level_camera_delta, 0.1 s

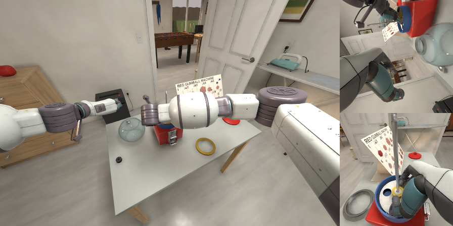R -19 490 511, -20 84 51, 94 2 34, 18, tips 25 32 134, 26 83 135, 9 56 79. L -325 373 493, -32 44 84, -93 2 -37, 34, tips 21 -21 153, 22 -95 155, 9 -54 93. Base. Head 0 41. Camera 1377, 0 66 75, 100 0 0

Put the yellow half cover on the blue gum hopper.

R500502500500500500501t500499500i500501500m500500500 L500500500500500500501t500500500i500501500m500500500 B500500500 E500500
